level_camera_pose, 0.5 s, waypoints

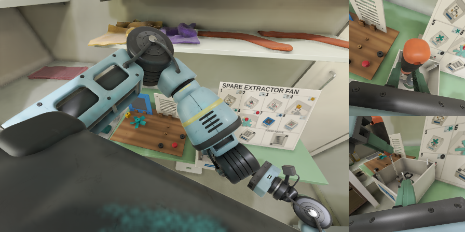R 256 469 186, -57 25 78, 80 0 59, 0. L 148 411 251, 4 69 73, 100 0 -6, 26. Base. Camera 1418, 0 74 67, 100 0 0
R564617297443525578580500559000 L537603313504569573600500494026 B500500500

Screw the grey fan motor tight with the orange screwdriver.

R564618297442526577580501560000 L536604313524568569594500467000
